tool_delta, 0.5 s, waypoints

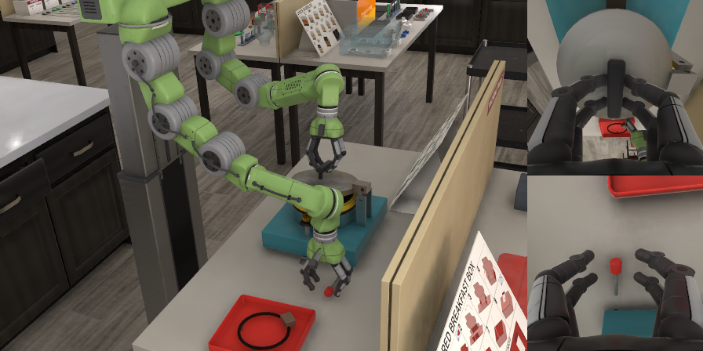R 92 1045 1308, 0 100 0, -90 0 44, 53, tips 18 -35 147, 18 35 146, -18 35 146, -18 -35 146. L 121 865 1632, -7 98 -16, 90 -1 -45, 15, tips 18 16 146, 18 -15 146, -18 -16 146, -18 15 145. Base. Camera 1092, -3 48 88, 100 7 0

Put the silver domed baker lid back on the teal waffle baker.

R500500500500500500501t500500500i500500500m500500500r500500500 L493500512500516500485t500472484i500538476m500539476r500462476 B500500500
